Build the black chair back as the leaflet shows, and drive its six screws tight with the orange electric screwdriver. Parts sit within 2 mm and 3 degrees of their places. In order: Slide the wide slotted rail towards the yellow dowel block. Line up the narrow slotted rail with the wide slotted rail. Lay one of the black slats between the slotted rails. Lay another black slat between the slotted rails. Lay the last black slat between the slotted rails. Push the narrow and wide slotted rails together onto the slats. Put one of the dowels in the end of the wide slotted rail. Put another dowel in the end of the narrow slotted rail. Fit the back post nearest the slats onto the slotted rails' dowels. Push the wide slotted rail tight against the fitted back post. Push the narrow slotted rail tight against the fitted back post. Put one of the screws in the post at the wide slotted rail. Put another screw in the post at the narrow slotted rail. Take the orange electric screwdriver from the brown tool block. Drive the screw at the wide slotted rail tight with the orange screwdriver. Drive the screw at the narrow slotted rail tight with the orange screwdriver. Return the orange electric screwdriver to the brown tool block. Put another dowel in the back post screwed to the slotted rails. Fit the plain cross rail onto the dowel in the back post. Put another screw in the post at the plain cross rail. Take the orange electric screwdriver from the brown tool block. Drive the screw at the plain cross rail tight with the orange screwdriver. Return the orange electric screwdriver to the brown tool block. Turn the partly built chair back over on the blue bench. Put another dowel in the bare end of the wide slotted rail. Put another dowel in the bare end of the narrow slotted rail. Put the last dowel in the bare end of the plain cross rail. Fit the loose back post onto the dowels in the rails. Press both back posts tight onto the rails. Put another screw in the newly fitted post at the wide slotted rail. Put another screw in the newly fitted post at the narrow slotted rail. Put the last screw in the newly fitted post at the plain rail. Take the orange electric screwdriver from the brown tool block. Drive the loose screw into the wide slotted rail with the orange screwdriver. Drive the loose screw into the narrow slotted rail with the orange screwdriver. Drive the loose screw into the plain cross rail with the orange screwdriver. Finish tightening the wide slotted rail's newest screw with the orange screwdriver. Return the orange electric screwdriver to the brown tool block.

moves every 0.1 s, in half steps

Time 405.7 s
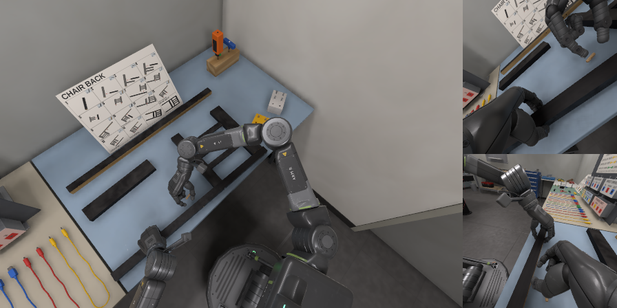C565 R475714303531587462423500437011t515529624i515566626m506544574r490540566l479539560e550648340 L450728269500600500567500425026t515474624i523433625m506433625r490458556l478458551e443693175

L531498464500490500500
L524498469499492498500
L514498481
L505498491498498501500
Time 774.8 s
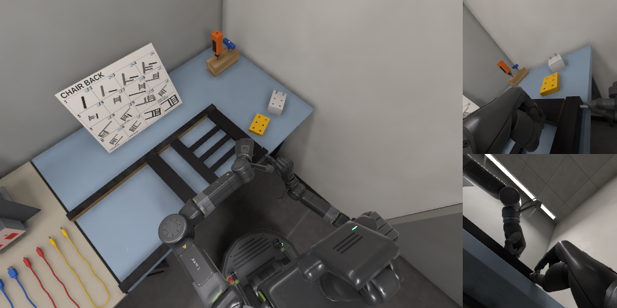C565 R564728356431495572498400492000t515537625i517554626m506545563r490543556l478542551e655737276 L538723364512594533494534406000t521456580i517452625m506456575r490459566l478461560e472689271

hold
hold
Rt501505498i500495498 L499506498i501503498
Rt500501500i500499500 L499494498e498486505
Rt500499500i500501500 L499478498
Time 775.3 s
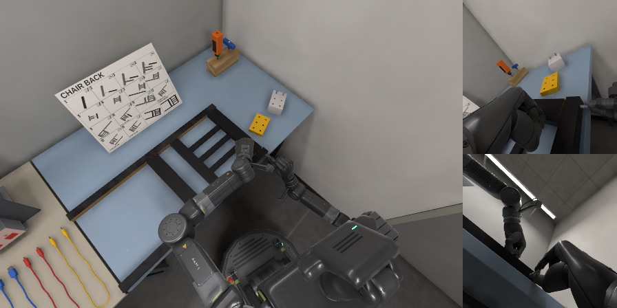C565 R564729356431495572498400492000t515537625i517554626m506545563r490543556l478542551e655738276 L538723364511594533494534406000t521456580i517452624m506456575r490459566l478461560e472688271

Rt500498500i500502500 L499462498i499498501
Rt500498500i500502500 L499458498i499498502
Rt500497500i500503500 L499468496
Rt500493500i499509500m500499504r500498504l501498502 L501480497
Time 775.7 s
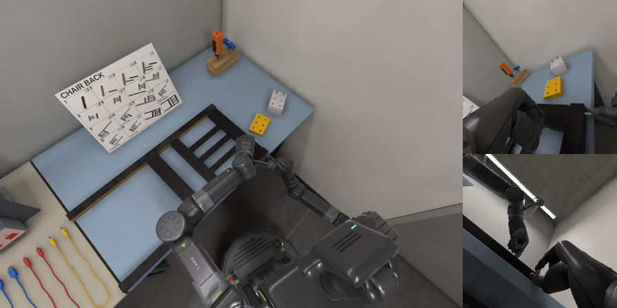C565 R564728356431495572498400492002t515534625i517556626m506545563r490543556l478542551e655738276 L538716364511594532494533406000t521456580i517452625m506456575r490459566l478461560e471684272

Rt501492499i499510499l501497503 L499492498
Rt500494499m500499508r500498507l500498505
Rt500498500i499504500r500499505 Li500498501
Rm500501504r500500504l500500502
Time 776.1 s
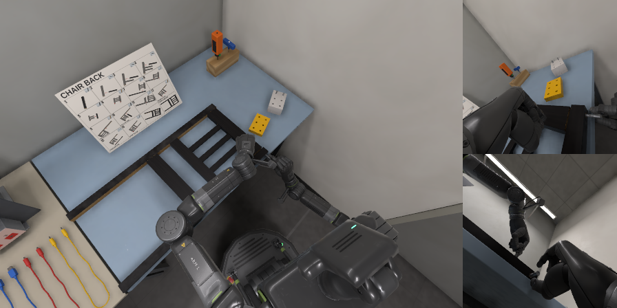C565 R564729356431495572498400492013t515527624i516566625m506543569r490541561l478539555e655738276 L538715364511594532494533406000t521456580i517454624m506456575r490459566l478461560e471683272

Rm500500502r500500502l501500502
R499498496m500500502r500500502
R498498494m500500502r500500502
Rm500500502l500500502
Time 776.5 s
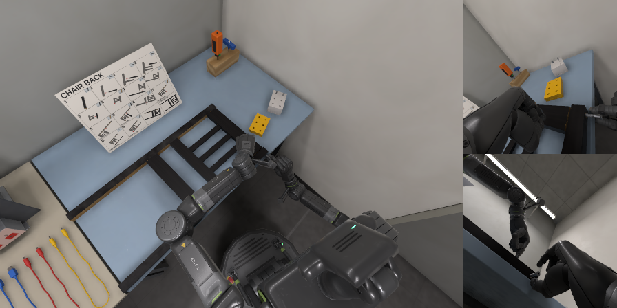C565 R563729356431495572498400492013t515527625i515567626m506543573r490540565l479539558e655738276 L538715364511594532494533406000t521456580i517452625m506456575r490459566l478461560e471683272

Rr500500501
hold
hold
R513494484
R526486473
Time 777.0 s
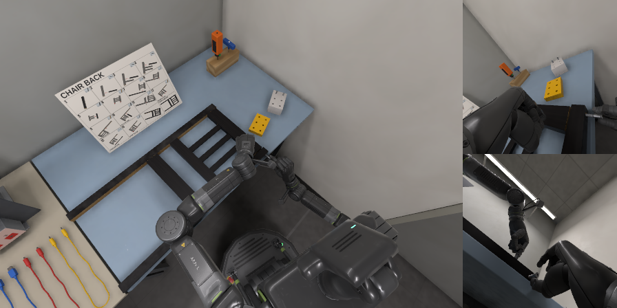C565 R564728355431495572498400492013t515527625i515567626m506543574r490540566l479539559e656737275 L538715364511594532494533406000t521456580i517452625m506456575r490459566l478461560e471683272

R529462471
R524438480497500499500t500501500i500499500
R520424501488498498500
R519426520477496496500
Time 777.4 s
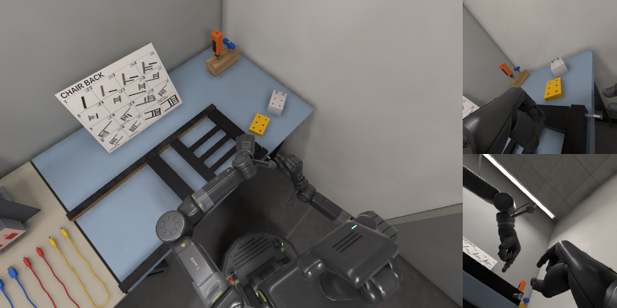C565 R570716352430501571497400498012t515528625i515566626m506543574r490540566l479539559e663733270 L538715364511594532494533406000t521456580i517452625m506456575r490459566l478461560e471683272

R518438534469496497500
R517456536464496497500
R516464539464496497500
R514464542464496495500
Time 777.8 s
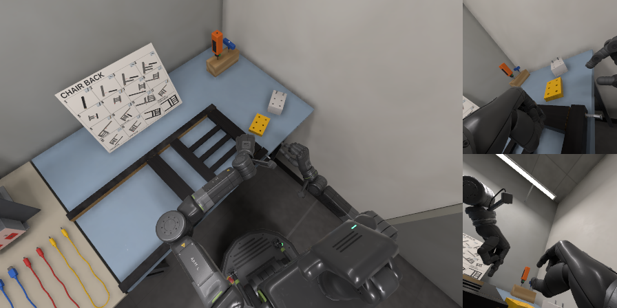C565 R574707361428520566494403524011t515528625i515566626m506543574r490540566l479539559e666732270 L538715364511594532494533406000t521456580i517452625m506456575r490459566l478461560e471683272

R515464543464496495500
R514464542464496497500
R514466542464496497500
R514466542464496495500
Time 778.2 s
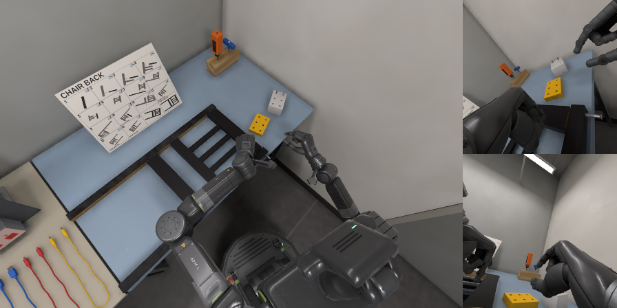C565 R577701370426538556491413548011t515528625i515566626m506543574r490540566l479539559e658736274 L538715364511594532494533406000t521456580i517452625m506456575r490459566l478461560e471683272

R514466542464496495500e446518554
R515466543464496495500e461506569
R515468543465496494500
R515466543464496495500
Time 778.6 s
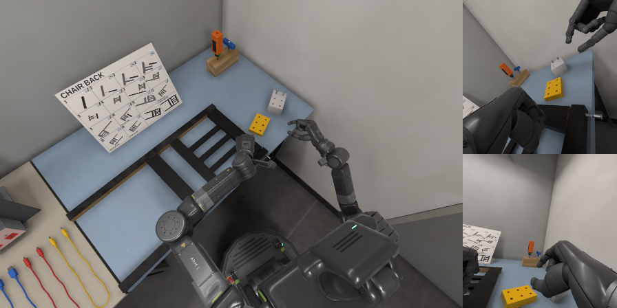C565 R580695379426554541486429569011t515528625i515566626m506543574r490540566l479539559e651737288 L538715364511594532494533406000t521456580i517452625m506456575r490459566l478461560e471683272

R515466543464496495500
R514466542465496494500
R514468542465496494500
R513470538468496495500
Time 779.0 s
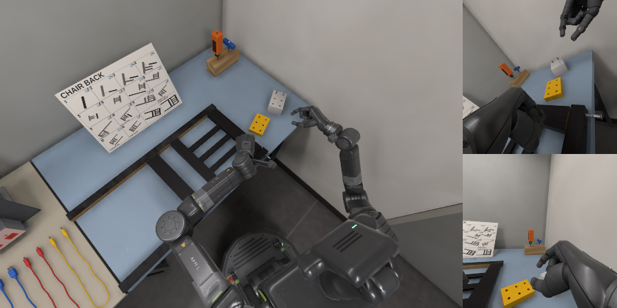C565 R584689387427564523482449584011t515528625i515566626m506543574r490540566l479539559e654728307 L538715364511594532494533406000t521456580i517452625m506456575r490459566l478461560e471683272

R511474528477498496500
R507482517486498497500
R502492506493500498500
hold
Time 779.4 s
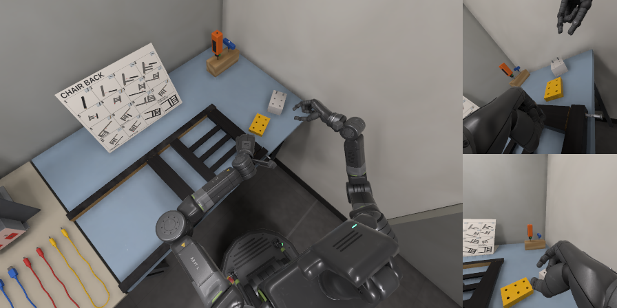C565 R585687391428567516481458589011t515528625i515566626m506543574r490540566l479539559e655721315 L538715364511594532494533406000t521456580i517452625m506456575r490459566l478461560e471683272

hold
hold
B500499505
B501495518
B501490536
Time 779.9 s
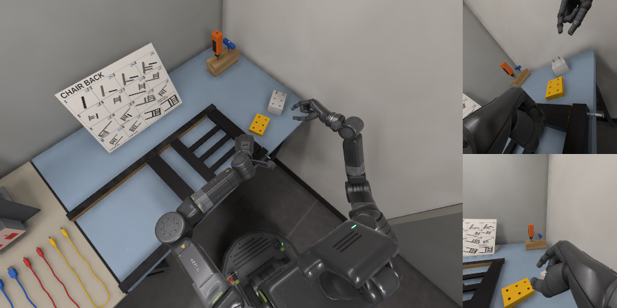C565 R584687391428567516480458588011t515528625i515566626m506543574r490540566l479539559e654721317 L536715364511594532495533406000t521456580i517452625m506456575r490459566l478461560e471683270

R500498500 B502485552
B503483560
B503484559
B502486551
